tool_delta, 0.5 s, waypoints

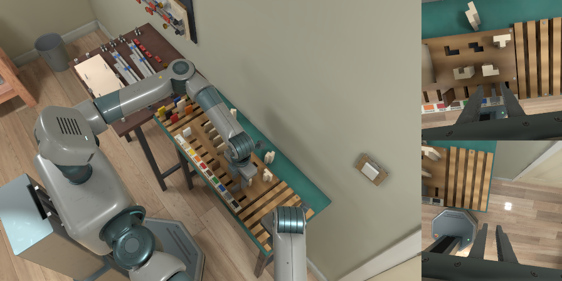R 141 1033 251, 0 100 0, 59 0 -81, 21. L 41 1139 534, 0 100 0, 61 0 -79, 42. Base. Camera 1200, -5 84 53, 100 6 0

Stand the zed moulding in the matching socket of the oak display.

R500500500 L659482474500501472500 B500500500
